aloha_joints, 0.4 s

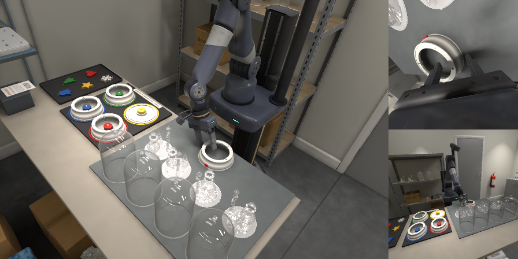R joints -6 35 110 38 39 -25, 412 121 38, 0 39 -92, 0 -92 -39, 60. Torso joints 518. Base. Camera 1031 569 763, -58 -49 -65, -69 72 8
[-0.097, 0.619, 1.914, 0.660, 0.683, -0.442, 0.54, 0.518, 0.000, 0.000, 0.000]

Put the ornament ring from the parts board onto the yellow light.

[-0.064, 0.581, 1.916, 0.604, 0.713, -0.416, 0.54, 0.518, 0.000, 0.000, 0.000]
